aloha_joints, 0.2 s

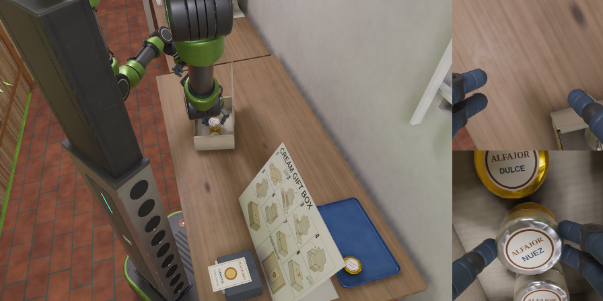R joints -53 17 54 -39 -83 -63, 411 93 46, 5 4 -100, -58 81 0, 49, tips 0 -32 145, 12 33 147, -12 33 147. L joints 19 -9 103 37 -75 82, 484 302 164, 31 18 -93, 38 -92 -6, 69, tips 0 44 145, 12 -43 147, -12 -42 147. Torso joints 804. Base. Camera -351 -675 1052, 49 46 -74, 65 -76 -4
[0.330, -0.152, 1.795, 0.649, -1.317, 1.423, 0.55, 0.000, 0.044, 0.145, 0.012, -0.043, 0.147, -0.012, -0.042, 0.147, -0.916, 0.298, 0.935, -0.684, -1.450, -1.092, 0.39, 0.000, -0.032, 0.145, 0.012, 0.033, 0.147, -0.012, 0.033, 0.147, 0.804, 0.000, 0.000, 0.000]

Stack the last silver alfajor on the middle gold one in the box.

[0.330, -0.152, 1.795, 0.649, -1.317, 1.423, 0.56, 0.000, 0.044, 0.145, 0.012, -0.044, 0.147, -0.012, -0.044, 0.147, -0.915, 0.296, 0.937, -0.685, -1.449, -1.093, 0.27, 0.000, -0.023, 0.143, 0.012, 0.024, 0.146, -0.012, 0.023, 0.146, 0.804, 0.000, 0.000, 0.000]
